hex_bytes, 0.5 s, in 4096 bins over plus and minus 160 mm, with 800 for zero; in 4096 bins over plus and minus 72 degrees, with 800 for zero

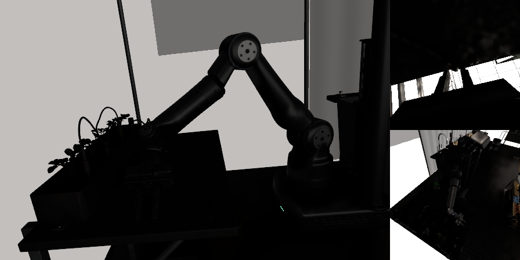R -143 333 532, -2 56 -82, 100 0 -3, 27. Base. Camera 348, -3 27 96, 99 11 0

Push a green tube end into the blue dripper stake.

8008008007FC803806FFF800800800
